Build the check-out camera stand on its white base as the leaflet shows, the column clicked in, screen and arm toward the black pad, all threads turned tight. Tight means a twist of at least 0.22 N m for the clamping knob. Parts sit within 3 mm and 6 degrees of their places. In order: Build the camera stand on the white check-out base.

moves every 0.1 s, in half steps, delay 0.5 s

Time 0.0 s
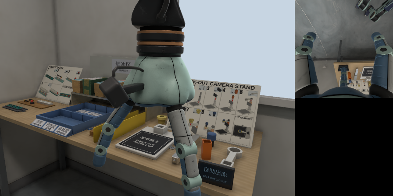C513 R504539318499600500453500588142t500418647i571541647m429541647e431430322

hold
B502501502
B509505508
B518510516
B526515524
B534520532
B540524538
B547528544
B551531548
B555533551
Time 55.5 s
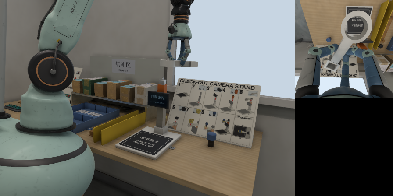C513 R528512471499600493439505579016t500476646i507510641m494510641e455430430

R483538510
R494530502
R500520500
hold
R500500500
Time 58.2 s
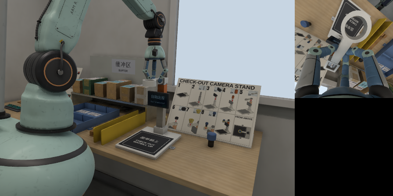C513 R508534483503600491414507551016t500476646i507510641m494510641e452431434

hold
hold
R500502500t500514494i496491496m506493495
Rt500503499i499498499m501498499
Rt500498500i501501500m498501500
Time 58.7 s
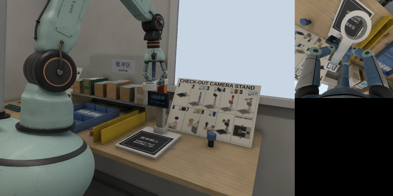C513 R509536483506600497414507551016t500476646i507510641m494510641e451430432

R500498500t500496500i503502500m497502500
Rt500493500i510504502m489505502
Rt500492500i516505504m483505504
Rt500498500i515503504m484503504
Rm490501503
R498496501
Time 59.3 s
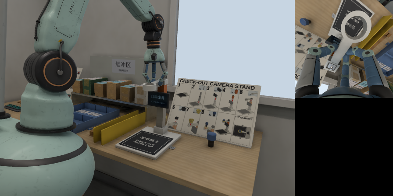C513 R508536483506600497414507551019t500474647i508511642m493511642e451430432

R497480500i503500501m498500501
R497462500t500506500i497497501m504497501
R491450504499500498500t500512500i491494500m509494500
R482450513498498494500t500512500i490494500m510494500
R462462529496494488500t500512500i490494500m510494500
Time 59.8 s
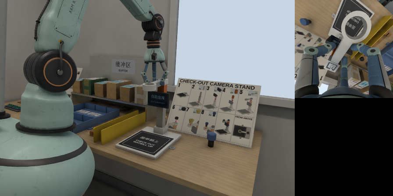C513 R509536483506600497414507551043t500468647i524515646m475515646e450430432

R442480546494490482500t500505498i493496497m508495497
R431506567492482473500t500504500i496498500m504498500
R427532583494476469500t500506497i493496496m507496496
R431550587497472472500t500513494i485492491m515491491
R439562586499472478500t500502499i497499499m503498499
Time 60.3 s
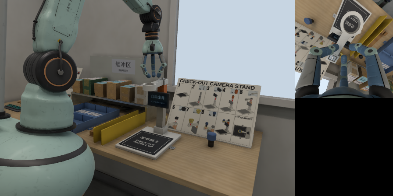C513 R505525485510599496414510550024t500480647i518510647m483510647e445427428

R448572584500472487500t500504498i494497497m506496497
R457576582500472497500t500495503i505503504m496503503
R461584582501470502500t500500501i500500501m501500500
R467588580501470502500t500496502i505503503m495504503
R472588576503474500500
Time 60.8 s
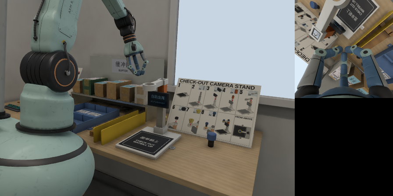C513 R488531505535593495411535531000t500492643i506503642m494503642e442430438

R475592576503480500500t500497501
R479594576501488502500m498501501
R484592572501494502500t500499501
R487586562
R493574550
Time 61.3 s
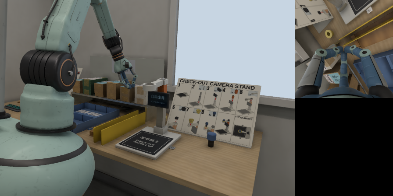C513 R477553527539592505408538506006t500488645i510505645m491505645e442442460

R496562535
R500548523
R502540509
R501534502
R502522499
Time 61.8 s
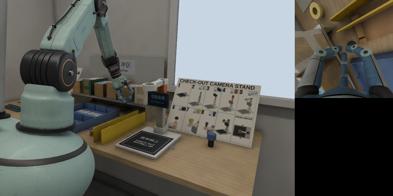C513 R471577546538592508407538499011t500486647i512507646m488507646e442461480

R503510500
hold
hold
hold
R500502500
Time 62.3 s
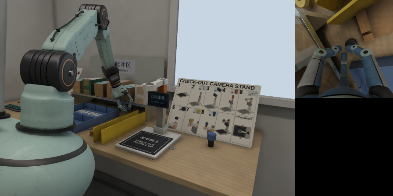C513 R470589551537592508407538499011t500486647i512507646m488507646e442469485

R500508500
R500512500
R500512500
R500510500
R502510499
R502510499
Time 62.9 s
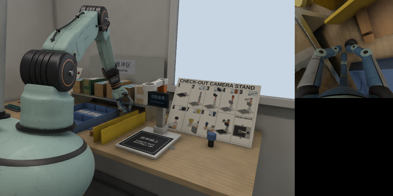C513 R471591551537592509407538499011t500486647i512507646m488507646e442470486

R500512500
R500512500
R500512500
R500510500
R500498500
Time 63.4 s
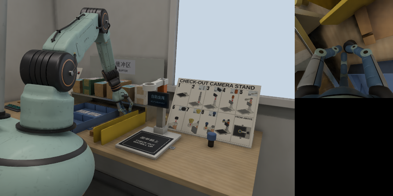C513 R471594551537592509407538499011t500486647i512507646m488507646e443472487

Ri501502502
hold
hold
hold
hold
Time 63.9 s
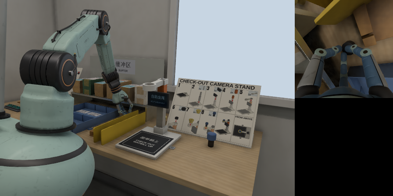C513 R471595550537592509407538499011t500486647i511506646m488507646e443473487

R497502500i501502500
R486502495
R474502492
R470502493i502502501
R471502494
R482500496i501500501
hold
Ri499499500
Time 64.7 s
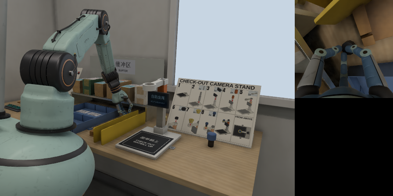C513 R469595550537592509407538499011t500486647i511506646m488507646e441472487

hold
R503500500
R512498503
R522496506
R528496507
